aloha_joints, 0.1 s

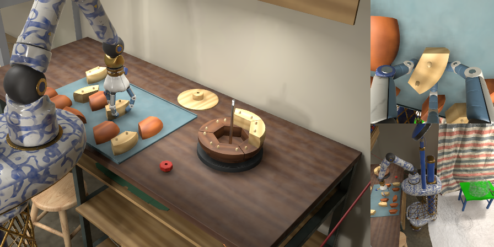R joints -24 37 -14 120 19 25 87, 455 85 34, 0 -1 -100, -1 -100 1, 53, tips 0 -40 146, 25 19 145, -25 19 144. Torso joints 578. Base. Camera -466 -1073 918, 63 56 -54, 67 -74 1
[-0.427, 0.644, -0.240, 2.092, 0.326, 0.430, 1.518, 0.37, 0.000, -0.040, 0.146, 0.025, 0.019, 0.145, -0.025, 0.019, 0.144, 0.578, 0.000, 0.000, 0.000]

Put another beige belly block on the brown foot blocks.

[-0.430, 0.638, -0.243, 2.092, 0.324, 0.436, 1.520, 0.27, 0.000, -0.021, 0.141, 0.016, 0.006, 0.141, -0.016, 0.006, 0.140, 0.578, 0.000, 0.000, 0.000]
